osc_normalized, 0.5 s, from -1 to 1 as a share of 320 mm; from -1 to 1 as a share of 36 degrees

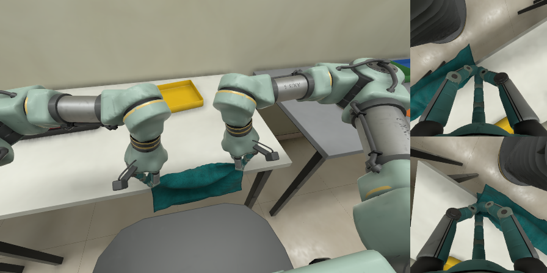R 363 -177 90, 0 -21 -98, -3 98 -21, 0, tips 0 -4 146, 7 3 146, -9 6 148. L 358 95 88, 0 21 -98, -1 98 21, 0, tips 0 3 148, 7 -4 148, -7 -4 149. Base. Head -11 46. Camera 105 -15 499, 68 -13 -72, -19 -98 0

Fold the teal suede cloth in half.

[0.264, 0.003, -0.039, 0.000, 0.011, -0.002, 0.59, 0.000, 0.000, 0.000, 0.000, 0.000, 0.000, 0.000, 0.000, 0.000, 0.264, 0.005, -0.038, -0.009, 0.027, 0.002, 0.47, 0.000, 0.000, 0.000, 0.000, 0.000, 0.000, 0.000, 0.000, 0.000, 0.000, 0.000, 0.000, 0.000, 0.000]
